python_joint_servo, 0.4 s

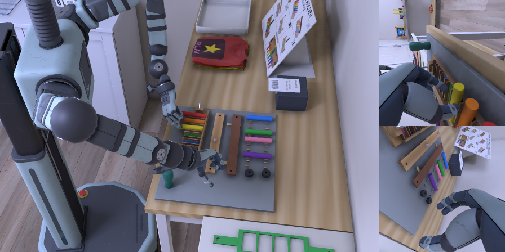R joints 155 47 -10 125 -7 7 -112, 482 -309 937, 46 -27 -85, 50 87 0, 51, tips 13 8 105, 20 71 105, 5 71 105, -8 34 56. L joints 116 7 9 124 -38 22 -134, 405 23 832, 57 -17 -80, 29 96 0, 16, tips 13 -19 104, 13 -58 105, 6 -37 55, -8 -36 49. Torso joints 712. Base. Camera 379 -1062 1908, 4 70 -71, 100 -9 -4
right.servo_j([2.713, 0.813, -0.169, 2.176, -0.116, 0.129, -1.952])
right.gripper.move(0.051)
right.move_thumb(0.013, 0.008, 0.105)
right.move_index(0.020, 0.071, 0.105)
right.move_middle(0.005, 0.071, 0.105)
right.move_ring(-0.008, 0.034, 0.056)
left.servo_j([2.022, 0.121, 0.166, 2.172, -0.671, 0.378, -2.333])
left.gripper.move(0.016)
left.move_thumb(0.013, -0.019, 0.104)
left.move_index(0.013, -0.058, 0.105)
left.move_middle(0.006, -0.037, 0.055)
left.move_ring(-0.008, -0.036, 0.049)
torso.move(0.712)
base.move(0.000, 0.000, 0.000)

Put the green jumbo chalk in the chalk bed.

right.servo_j([2.714, 0.813, -0.170, 2.177, -0.116, 0.129, -1.951])
right.move_index(0.019, 0.072, 0.105)
right.move_middle(0.005, 0.071, 0.106)
right.move_ring(-0.008, 0.034, 0.055)
left.servo_j([2.029, 0.064, 0.210, 1.848, -0.577, 0.167, -2.048])
left.gripper.move(0.013)
left.move_thumb(0.012, -0.021, 0.104)
left.move_middle(0.005, -0.037, 0.062)
left.move_ring(-0.008, -0.034, 0.055)
